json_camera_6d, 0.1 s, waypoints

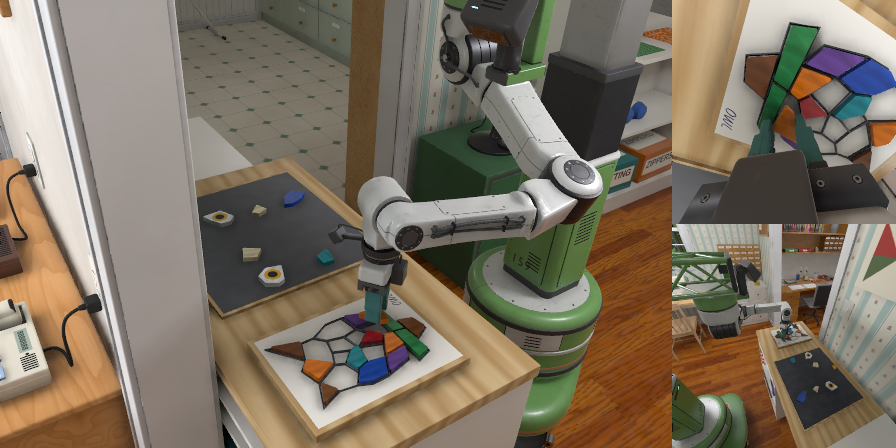R 74 155 1146, -3 83 55, -36 51 -78, 29. Base. Camera 818, 3 -84 -55
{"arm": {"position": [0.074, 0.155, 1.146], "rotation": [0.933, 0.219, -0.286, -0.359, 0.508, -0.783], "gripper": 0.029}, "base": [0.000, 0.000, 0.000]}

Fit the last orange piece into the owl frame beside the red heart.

{"arm": {"position": [0.076, 0.166, 1.143], "rotation": [0.953, 0.188, -0.237, -0.301, 0.520, -0.799], "gripper": 0.024}, "base": [0.000, 0.000, 0.000]}
